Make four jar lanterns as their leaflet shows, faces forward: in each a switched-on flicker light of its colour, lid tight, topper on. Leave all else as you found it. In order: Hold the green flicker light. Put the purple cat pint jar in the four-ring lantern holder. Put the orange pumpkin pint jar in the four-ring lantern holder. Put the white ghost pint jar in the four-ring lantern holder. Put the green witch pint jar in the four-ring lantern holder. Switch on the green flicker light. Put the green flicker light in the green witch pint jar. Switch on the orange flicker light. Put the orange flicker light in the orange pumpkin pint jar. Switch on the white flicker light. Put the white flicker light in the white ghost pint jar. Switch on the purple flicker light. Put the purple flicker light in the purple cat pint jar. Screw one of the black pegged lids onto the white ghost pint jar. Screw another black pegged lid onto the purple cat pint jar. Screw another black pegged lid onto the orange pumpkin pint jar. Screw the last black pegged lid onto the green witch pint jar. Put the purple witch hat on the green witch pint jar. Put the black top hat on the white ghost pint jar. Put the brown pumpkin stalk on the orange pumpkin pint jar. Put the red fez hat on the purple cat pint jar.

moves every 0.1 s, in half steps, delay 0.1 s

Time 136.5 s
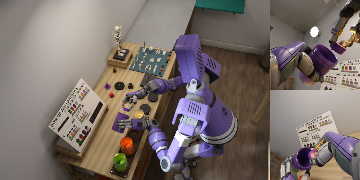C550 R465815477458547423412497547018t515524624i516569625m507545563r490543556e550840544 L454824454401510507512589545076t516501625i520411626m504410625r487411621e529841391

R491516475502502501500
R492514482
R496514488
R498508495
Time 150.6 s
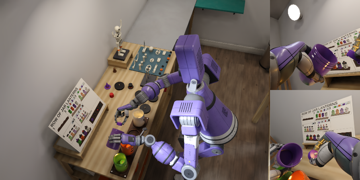C550 R453831461469559425407496536018t514523624i518568625m507545563r490542556e536828544 L445834431417553517556581518076t515501625i521411626m504410625r487411621e557840380

R517466474477512504500
R508484486488506502500
R504494495496502500500
hold
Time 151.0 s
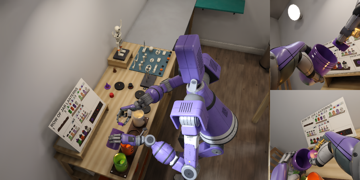C550 R456824456462547420410499543018t516523624i518568625m507545563r490543555e539834538 L445834430417553517556581518076t515501625i521411626m504410625r487411621e557840380

R500500500
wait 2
R498504495
R496506488
R495512479502502501500
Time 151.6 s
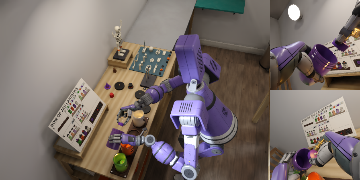C550 R456824455462546420410500543018t516523624i518568625m507545563r490543555e539834537 L445834431417553517556581518076t515501625i521411626m504410625r487411621e557840380

R493514474
R492518471
R491518475500502500500
R492514482t505527491
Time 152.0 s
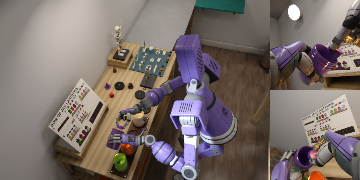C550 R454827451461547421410499544018t516523624i518568625m507545563r490543555e539835532 L445834430417553517556581518076t515501625i521411626m504410625r487411621e557840380

R494510489
R498506495
hold
R500500500
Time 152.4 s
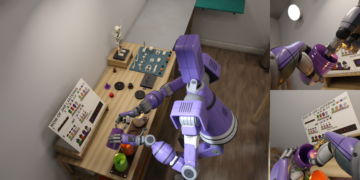C550 R453829448460547421411499545018t518523624i518568625m507545563r490543555e539836529 L445834431417553517556581518076t515501625i521411626m504410625r487411621e557840380

hold
hold
R500502500
Rt501527492
R501502503
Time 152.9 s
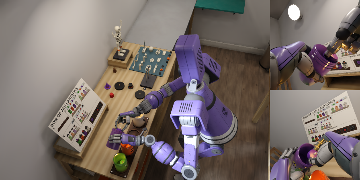C550 R453830448460547421411499545018t519523624i518568625m507545563r490543555e539836529 L445834431417553517556581518076t515501625i521411626m504410625r487411621e557840380

R501502503
hold
R500502500
hold
hold
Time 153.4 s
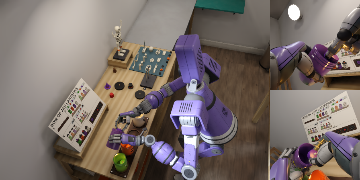C550 R453830448460547421411499545018t518523624i518568625m507545563r490543555e539836529 L445834431417553517556581518076t515501625i521411626m504410625r487411621e557840380

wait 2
Rt501521494i501479493
Rt500507499i500493499
Rt500499500i501500500
Rt500499500i501501500
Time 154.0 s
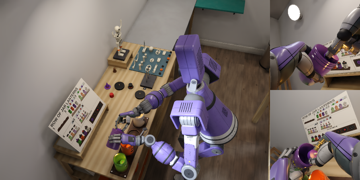C550 R453830448460547421411499545019t518523624i517568626m507545563r490543555e539836529 L445834431417553517556581518076t515501625i521411626m504410625r487411621e557840380

Rt500499500i500502500
Rt500498500i500502500
Rt500497500i500503500 Lt501481501
hold
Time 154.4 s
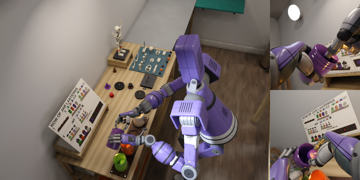C550 R453830448460547421411499545023t518520624i518571626m507545563r490543555e539836529 L445834431417553517556581518076t515501625i521411626m504410625r487411621e557840380

Rt499499500i499501500m500499505r500498505
Rt498501500i498501500m500499506r500499505
Rt498501500m500500506r500499505
Rm499500506r500499505
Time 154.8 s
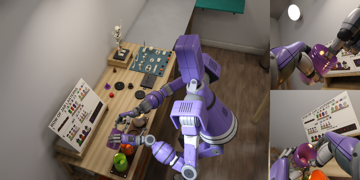C550 R453830448460547421411499545025t517518624i516573626m507544567r490542559e539836529 L445834431417553517556581518076t516501625i521411625m504410625r487411621e557840380

Rr500499505
Rt499500500
Rm500500501
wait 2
R503496508e497496512 L491502490502500501500
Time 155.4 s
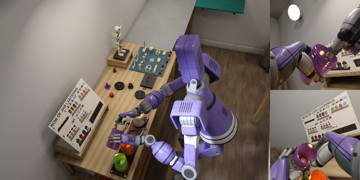C550 R453830448460547421411499545025t515519624i516574626m506544573r490541565e539836529 L445834431417553517556581518076t515501625i521411625m504410625r487411621e557840380

R509492516 L481506482507498503500
R515486534504496500500m500500501 L472508483514492503500
R523482552508492501500 L470506495521486502500
R531480579519484501500r500500501e508470594 L473500524529480498500
